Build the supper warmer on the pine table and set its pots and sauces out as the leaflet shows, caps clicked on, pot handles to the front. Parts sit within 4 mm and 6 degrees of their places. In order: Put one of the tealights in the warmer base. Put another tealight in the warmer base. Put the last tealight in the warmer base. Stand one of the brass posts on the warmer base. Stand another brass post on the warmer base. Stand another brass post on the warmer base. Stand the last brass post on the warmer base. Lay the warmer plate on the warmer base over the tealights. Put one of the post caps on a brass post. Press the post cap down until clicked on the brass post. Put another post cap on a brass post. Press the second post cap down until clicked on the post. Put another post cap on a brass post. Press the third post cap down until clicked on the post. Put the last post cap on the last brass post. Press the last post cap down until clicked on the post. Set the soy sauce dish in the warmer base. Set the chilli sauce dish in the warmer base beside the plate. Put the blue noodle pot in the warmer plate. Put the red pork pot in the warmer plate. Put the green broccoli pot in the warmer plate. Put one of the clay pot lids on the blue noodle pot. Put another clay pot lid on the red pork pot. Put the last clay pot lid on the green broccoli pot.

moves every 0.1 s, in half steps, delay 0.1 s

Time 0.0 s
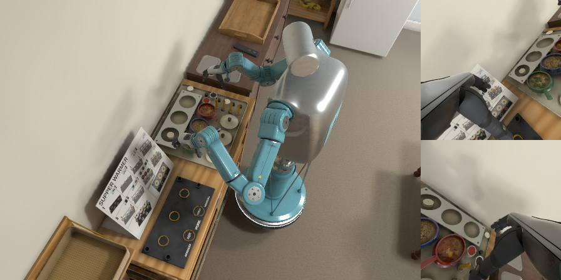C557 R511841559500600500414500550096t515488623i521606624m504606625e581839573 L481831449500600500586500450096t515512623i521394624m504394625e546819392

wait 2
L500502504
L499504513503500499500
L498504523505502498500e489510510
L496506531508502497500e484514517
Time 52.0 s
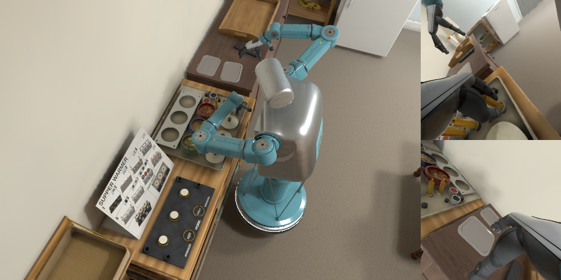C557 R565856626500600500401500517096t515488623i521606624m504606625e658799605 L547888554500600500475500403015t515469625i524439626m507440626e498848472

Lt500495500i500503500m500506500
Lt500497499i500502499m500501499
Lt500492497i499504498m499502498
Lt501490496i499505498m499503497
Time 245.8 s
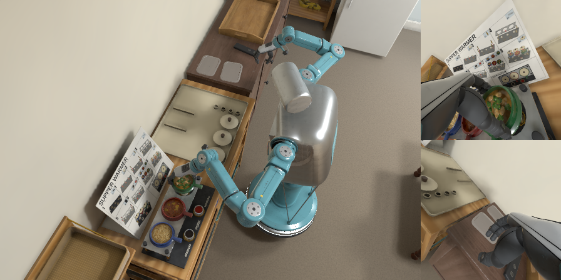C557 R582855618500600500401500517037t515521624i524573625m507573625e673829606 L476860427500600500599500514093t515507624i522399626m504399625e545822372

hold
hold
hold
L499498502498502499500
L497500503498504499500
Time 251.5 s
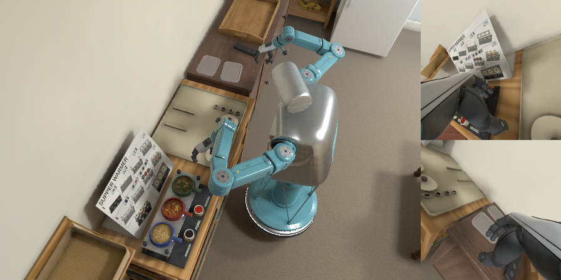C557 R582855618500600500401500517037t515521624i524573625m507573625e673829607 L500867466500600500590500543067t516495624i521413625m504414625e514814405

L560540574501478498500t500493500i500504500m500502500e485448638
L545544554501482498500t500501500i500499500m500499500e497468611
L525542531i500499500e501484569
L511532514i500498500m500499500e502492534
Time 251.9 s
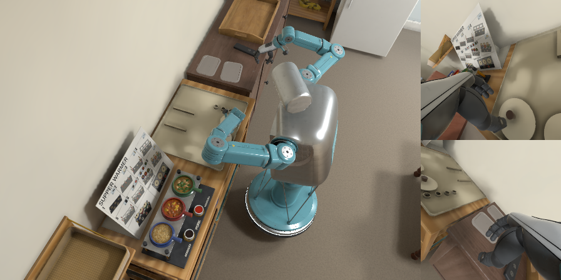C557 R582855618500600500401500517037t515521624i524573625m507573625e673830607 L513875482500600499582501557059t516490624i521417625m504415625e509804434

L505518504e499502511
hold
hold
hold
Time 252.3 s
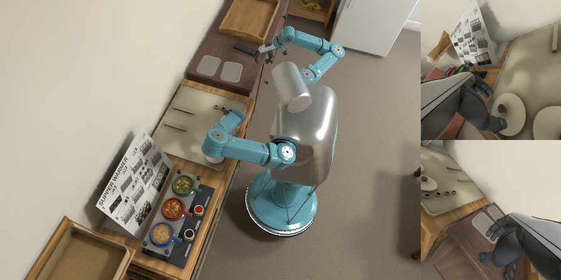C557 R582855618500600500401500517037t515521624i524573625m507573625e673829606 L514880484500600500582500558063t515492624i521415625m504414625e510803439

hold
L498506499t500495500i500505500m500505500
L498512499
L500520500m500505500
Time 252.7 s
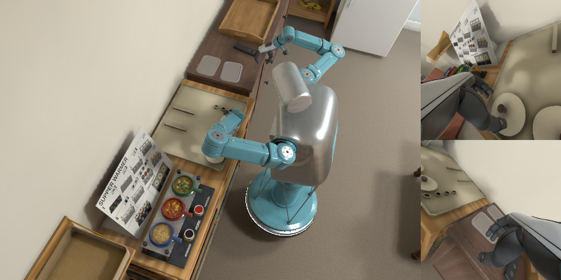C557 R582855618500600500401500517037t515521624i524573625m507573625e673829606 L514880484500600500582500558059t516490624i521417626m504417625e509803439

L500528500t500496500i500505500m500505500
L500534500t500496500i500505500m500505500
L500534500t500496500i500505500m500505500
L500526500t499496500i500505500m500505500
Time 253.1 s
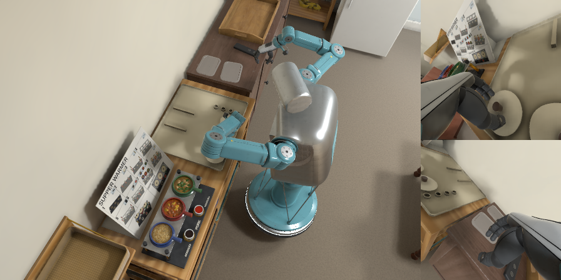C557 R582855618500600500401500517037t515521624i524573625m507573625e673829606 L514886484500600500582500558047t516485624i521423626m504423625e509807440

L500516500t499496500i500505500m500505500
Lt500496500i500505500m500505500
Lt500496500i500506500m500505500
Lt500496500i500506500m500505500
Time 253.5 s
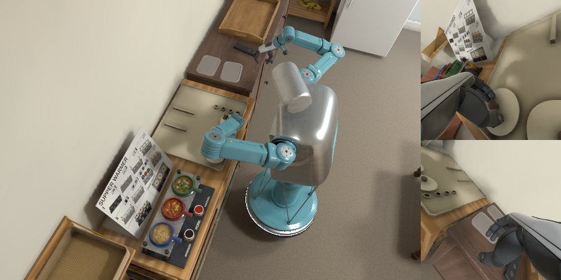C557 R582855618500600500401500517037t515521624i524573625m507573625e673829606 L514889484500600500582500558037t515481624i521429626m504429625e508809441

Lt500495500i500506500m500505500
Lt500495500i500506500m500505500
Lt500495500i500506500m500505500
Lt500495500i500506500m500505500
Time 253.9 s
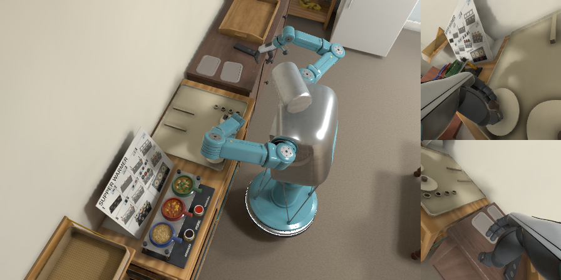C557 R582855618500600500401500517037t515521624i524573625m507573625e673829606 L514889484500600500582500558025t515476625i521436626m504435625e508809441

Lt500495500i500506500m500505500
Lt500495500i500501500m500505500
Lt500495500m500505500
Lt500500499m500505500
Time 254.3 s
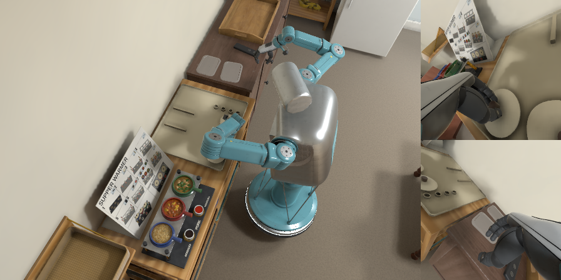C557 R582855618500600500401500517037t515521624i524573625m507573625e673829606 L514889484500600500582500558016t515471625i521440626m504441626e508809441

Lt500494498i500506498m500502499
Lt501488496i499510497m500503497
Lt501489498i499508498m500501498
Lt501489497m500503498
L500492500t501489497i500507498
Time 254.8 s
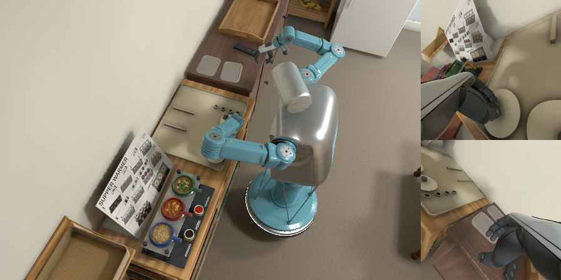C557 R582855618500600500401500517037t515521624i524573625m507573625e673829606 L514889484500600500582500558013t515470624i521442625m504441625e508809441

L500478500
L498454495i500508497
L494430489t500490497
L483412470t500489497i499508497e519440440
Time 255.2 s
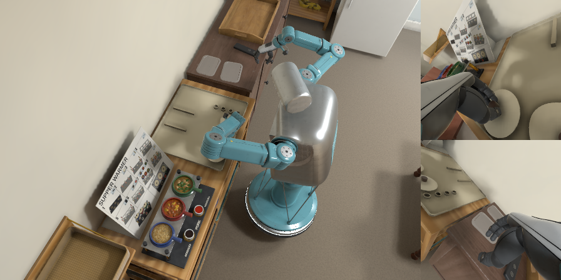C557 R582855618500600500401500517037t515521624i524573625m507573625e673829606 L514885484500600500582500558013t516469624i522442626m504441625e509807439

L469406448500502500500t501487496i499509497m501504498
L456412424500504500500t501486496m501505498
L446426407500506500500t501485496i499510497
L440442395i499510496
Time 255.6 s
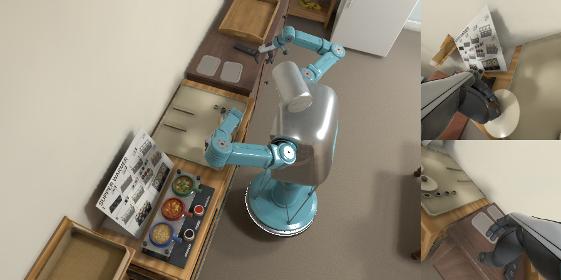C557 R582855618500600500401500517037t515521624i524573625m507573625e674829606 L508866473500600500582500557012t515469624i521443625m504441625e514796421

L439458388500504500500
L439470384497506501500e570536374
L440478382497506501500
L439482384499506502500
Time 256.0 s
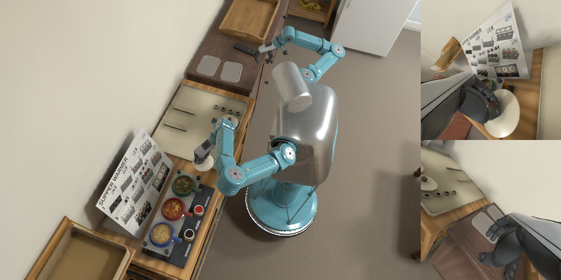C557 R582855618500600500401500517037t515521624i524573625m507573625e674829606 L496857451500600500585500553012t515469624i521443625m504441625e527801392

L438486381500504500500
L438488381500504500500
L438488381497504501500
L437488383497506501500
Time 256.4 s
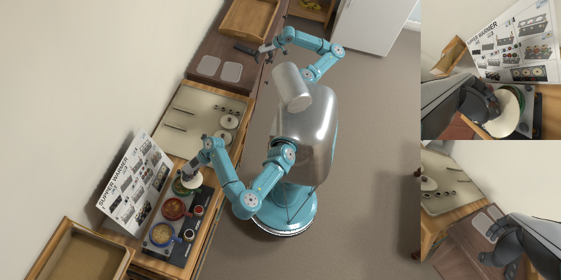C557 R582855618500600500401500517037t515521624i524573625m507573625e673830606 L484853426501600501586499550012t515469624i521443625m504441625e541814375

L436486380499506502500
L436486380499506502500
L438486381
L437488383499504502500t502485496
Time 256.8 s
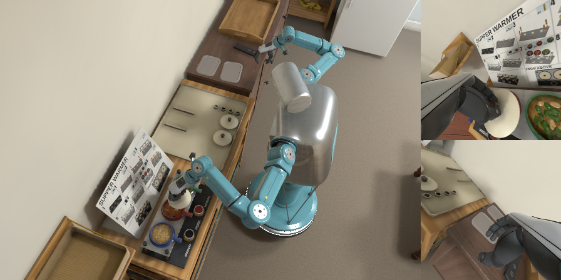C557 R582855618500600500401500517037t515521624i524573625m507573625e673830606 L472851404501600501588499547012t515469624i521443625m504441625e550821369

L437494385499506502500
L442510396
L453528416497504501500
L468538445
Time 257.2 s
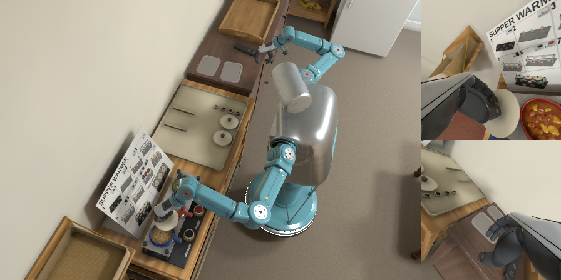C557 R582855618500600500401500517037t515521624i524573625m507573625e673830606 L459851377501600501590499544012t515469624i521443625m504441625e549821370

L481540474
L492530494
L497514501
hold
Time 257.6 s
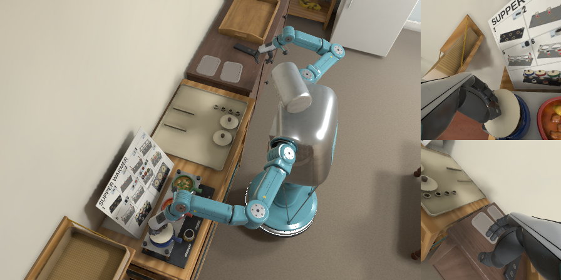C557 R582855618500600500401500517037t515521624i524573625m507573625e673830606 L455858369501600500590499543012t515469624i521443625m504441625e548822370

hold
hold
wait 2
L500504500
L500508500
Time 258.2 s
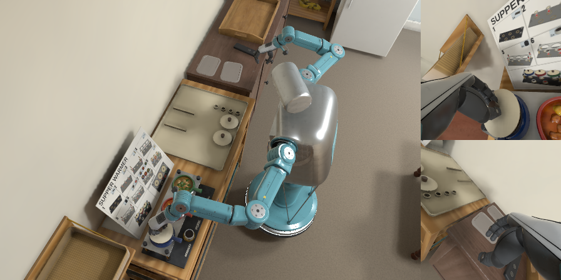C557 R582855618500600500401500517037t515521624i524573625m507573625e673830606 L455859369500600500590500543012t515469624i521443625m504441625e548822370

L500510500
L499510502
L502512501
L502512501
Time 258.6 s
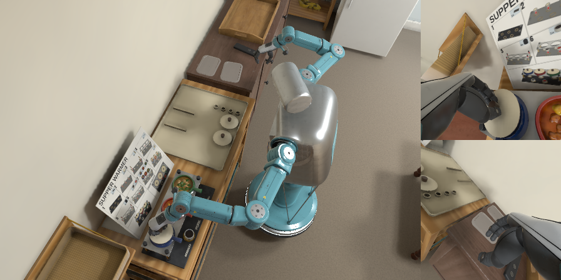C557 R582855618500600500401500517037t515521624i524573625m507573625e673830606 L454861369500600500590500543012t515469624i521443625m504441625e548822370

L500512500t503485495
L500512500
L500510500
L500506500
